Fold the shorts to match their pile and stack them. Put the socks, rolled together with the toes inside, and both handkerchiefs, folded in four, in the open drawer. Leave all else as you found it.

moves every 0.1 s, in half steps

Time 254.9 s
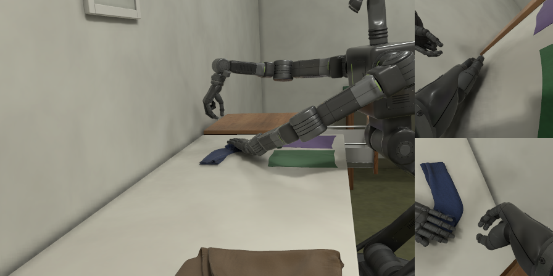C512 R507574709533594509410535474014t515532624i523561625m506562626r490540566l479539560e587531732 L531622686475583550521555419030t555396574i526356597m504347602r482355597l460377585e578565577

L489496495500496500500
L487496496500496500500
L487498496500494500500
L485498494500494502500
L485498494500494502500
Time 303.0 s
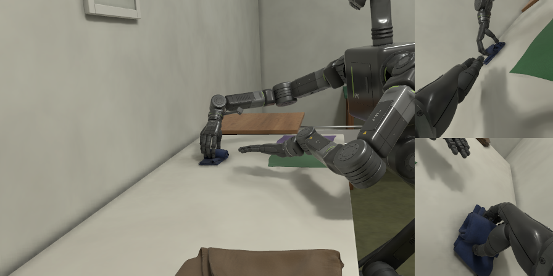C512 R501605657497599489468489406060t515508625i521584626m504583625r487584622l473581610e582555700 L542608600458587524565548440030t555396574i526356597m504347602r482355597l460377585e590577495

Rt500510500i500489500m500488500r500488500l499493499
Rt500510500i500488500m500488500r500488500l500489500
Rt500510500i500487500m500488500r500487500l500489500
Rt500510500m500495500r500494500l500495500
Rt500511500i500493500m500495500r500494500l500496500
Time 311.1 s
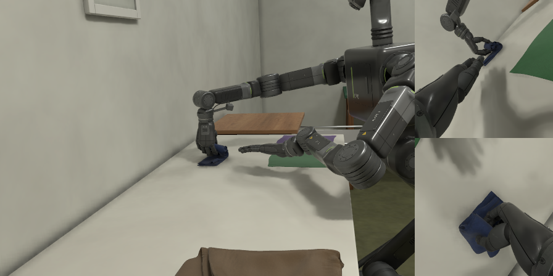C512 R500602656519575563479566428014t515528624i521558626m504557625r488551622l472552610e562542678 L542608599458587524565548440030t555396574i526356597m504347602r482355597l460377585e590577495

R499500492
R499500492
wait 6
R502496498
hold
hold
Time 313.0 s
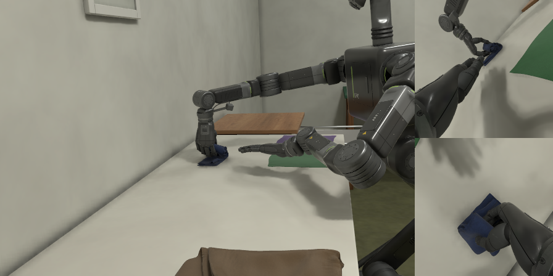C512 R500601655518575563479566428021t516526625i521563626m504562625r488557622l471560610e561541677 L542608599458587524565548440030t555396574i526356597m504347602r482355597l460377585e590577495

R500494496t499493500m500511500l501513499
R500494496r500508499l501507499
R501494496t500499500
R502494498i500500499
hold
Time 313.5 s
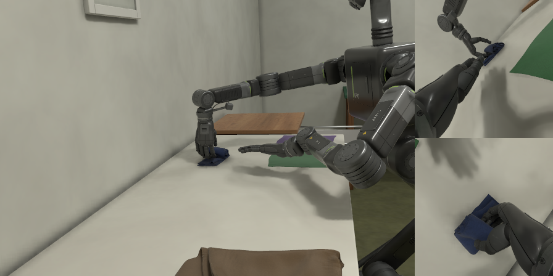C512 R500601654519575563478566428042t515518625i521575626m504575625r487575621l473578609e561540676 L542608599458587524565548440030t555396574i526356597m504347602r482355597l460377585e590577495

hold
hold
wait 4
R501490494494500501500i500501500r500501500
R501480490486500504500t500494500i500506500m500506500r500506500l500505500
R499474490481500506500t500488500i500512500m500512500r500512500l500512500
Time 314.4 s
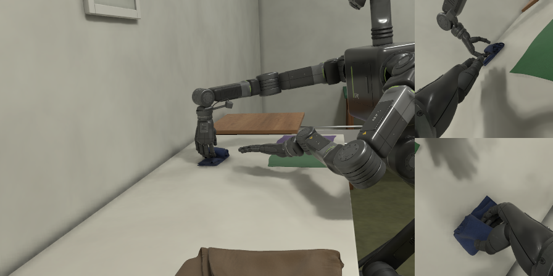C512 R499599653518578560478562425044t515517625i521576625m504577625r487577621l473579609e562540677 L542608599458587524565548440030t555396574i526356597m504347602r482355597l460377585e590577495

R499472492477500507500t500484500i500515500m500515500r500515500l500514499
R501472496475500507500
R502474500475500507500r500506500l500504499
R502476504473502507500
R505478505473502509500
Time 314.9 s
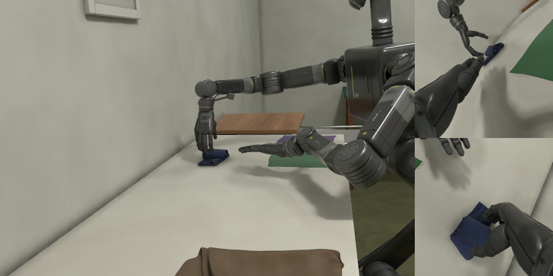C512 R499593651513591540474542413074t515502625i521591625m504591625r487592622l472593608e566540686 L542608600458587524565548440030t555396574i526356597m504347602r482355597l460377585e590577495

R505478505473502509500
R504480503473502509500
R502484504475502507500
R503486506477502507500
R505490505481502506500
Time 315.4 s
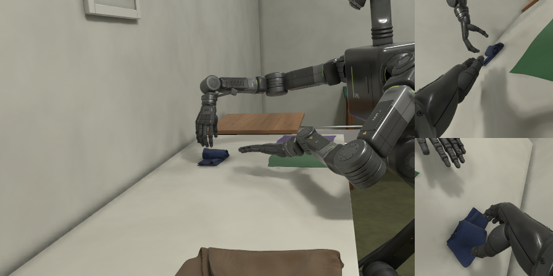C512 R499589652506598517470518406075t515501625i521591625m504591625r487592622l472593608e572543694 L542608600458587524565548440030t555396574i526356597m504347602r482355597l460377585e590577495

R504492503485500506500
R504496501490500503500
R502496500
hold
hold
hold
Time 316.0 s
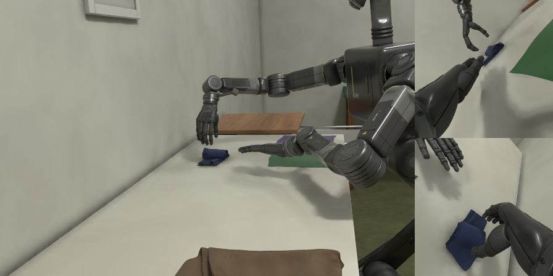C512 R499589653503599510469510405075t515501625i521591625m504591625r487592622l472593608e574544696 L542608600458587524565548440030t555396574i526356597m504347602r482355597l460377585e590577495

hold
R504500503496500500500t500498500i500503500m500503500r500503500l500503499
R505504507492500503500t500492500i499508501m500509500r500508500l500507497
R507508511490500503500t500489499i499510500m500511500r500511500l500509496
R507508511488500503500m500509500r500508500
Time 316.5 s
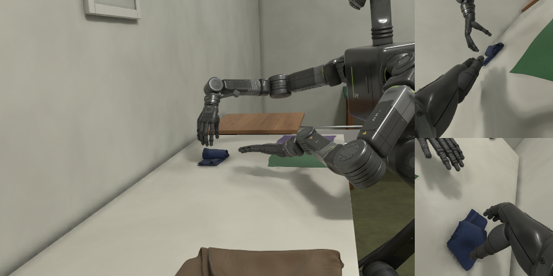C512 R500590654502600504469504405093t515493624i521600626m504601626r487601622l472600604e576545698 L542608600458587524565548440030t555396574i526356597m504346602r482355597l460377585e590577495

R508508513486500504500i500504499
R508510515487502506500r500501500e521508520
R508510513487502506500
R510510513486500504500
R507508511488500503500
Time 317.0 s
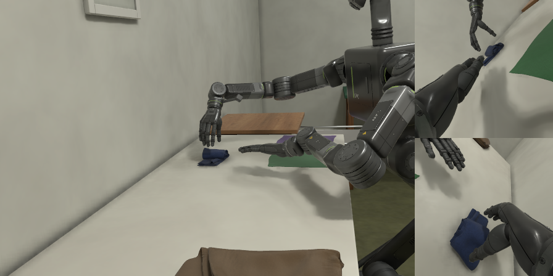C512 R501593657498600493469493405096t515490624i521603625m504603626r487603622l472601604e581548702 L542608600458587524564548440030t555396574i526356597m504347602r482355597l460377585e590577495

R505506509490500503500
hold
hold
R502496498
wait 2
R502502500498500502500
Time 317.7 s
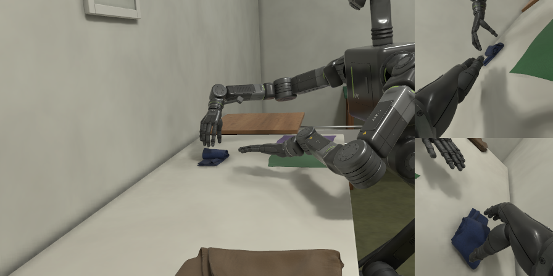C512 R502594659497599488469488406096t515490624i521603625m504603626r487603622l472601604e583550703 L542608600458587524565548440030t555396574i526356597m504347602r482355597l460377585e590577495

R504508500
R504514500498500502500
R504516500496500502500
R502518502494500503500
R502520502
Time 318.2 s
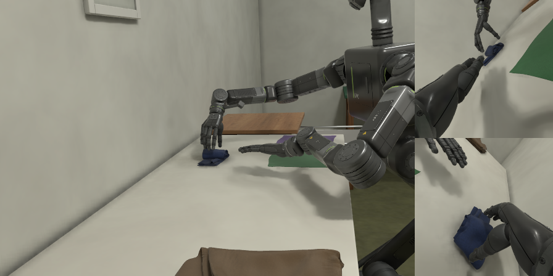C512 R502599659495599485469484406096t515490624i521603625m504603626r487603622l472601604e584552704 L542608600458587524565548440030t555396574i526356597m504347602r482355597l460377585e590577495

R504520500496500500500
R504518500494500503500
R504518501494500503500
R502516502496500502500
R502514500
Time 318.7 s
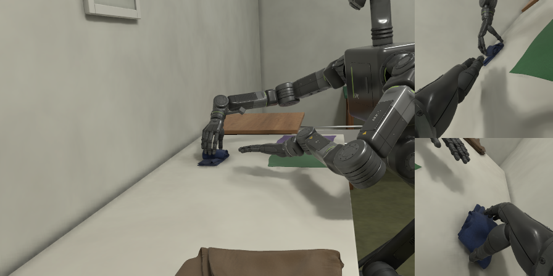C512 R502604660493598481470480407096t515490624i521603625m504603626r487603622l472601604e585555703 L542608600458587524565548440030t555396574i526356597m504347602r482355597l460377585e590577495

R502510500498500500500
R502504500498500500500
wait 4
R502498498
hold
hold
hold
R503498496t500508501i500493501m500495500r500495500l500495502
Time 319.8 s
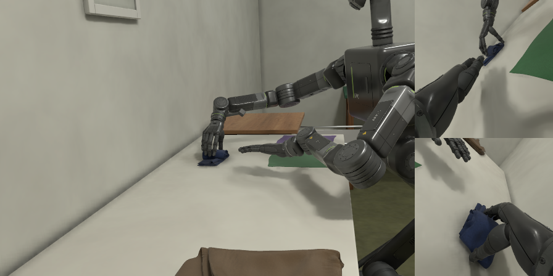C512 R502606660493598480469479407096t515490624i521603625m504603626r487603622l472601604e585556703 L542608600458587524565548440030t555396574i526356597m504347602r482355597l460377585e590577495

Rt500513501i500487501m500490500r500489500l500491504
Rt500513500i500487500m500489499r500488500l500489505
Rt500510500i500490500m500489500r500488500l500489502
Rt500510500i500491500m500488500r500488500l500488501
Rt500513500i500489500m500488500r500488500l500489500
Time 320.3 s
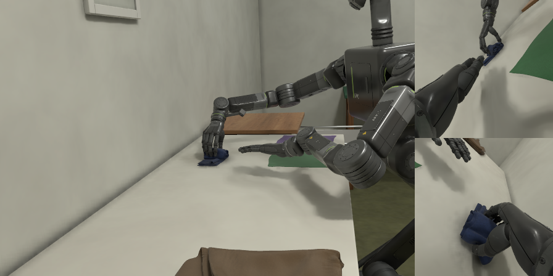C512 R502606659493598480469479407062t515508625i521585626m504586625r487585622l473581610e586556703 L542608600458587524565548440030t555396574i526356597m504347602r482355597l460377585e590577495

Rt500512500i500490500m500488500r500488500l499490500
Rt500510500i500489500m500488500r500488500l500490500
Rt500509500i500488500m500488500r500488500l500489500
Rt500510500i500487500m500488500r500488500l500496500
Rt500511500i500493500m500495500r500494500l500495500
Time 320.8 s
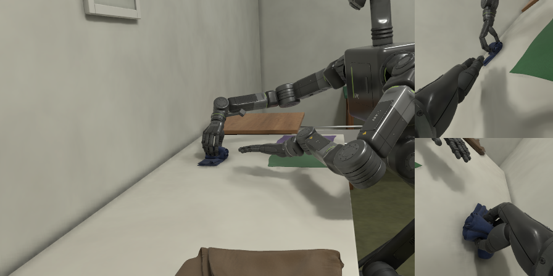C512 R502606659493598480469479407030t515522625i521568626m504568626r487567622l472568610e586556703 L542608600458587524565548440030t555396574i526356597m504347602r482355597l460377585e590577495

Rt500505500i500494500m500495500r500495500
Rt500506499m500496499
Rt501506498i500494498m500497499r500493500l500495500
Rt501512497i500492498m500497499r500493500l500495500
Rt501517496i500490497m500496499
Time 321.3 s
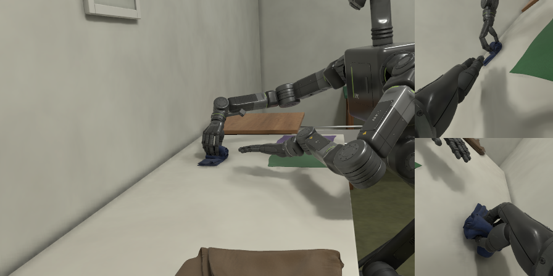C512 R502606659493598480469479407022t515527624i521563625m504565625r487561622l472563610e586556703 L542608600458587524565548440030t555396574i526356597m504347602r482355597l460377585e590577495

Rt501516496
R500498496
Rl500499500
R501498496t500510497r501497499l500498500
Rt500508498i500494499
R501498496t500507498i500495499
